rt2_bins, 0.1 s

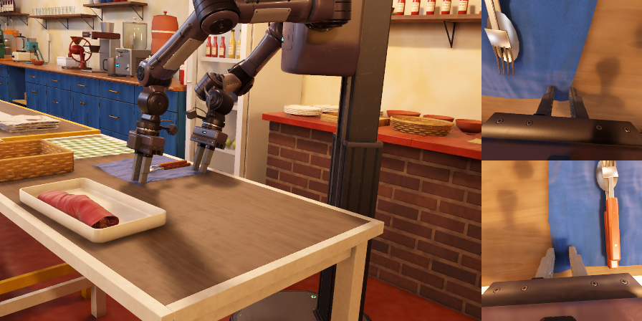R 380 35 16, 27 22 -94, 63 -78 0, 25. L 546 159 15, 16 13 -98, -63 77 0, 25. Base. Camera 405 1418 362, -10 -97 -22, -99 9 5

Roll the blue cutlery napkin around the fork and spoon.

0 128 128 128 128 128 128 197 128 128 128 128 128 128 197 128 128 128
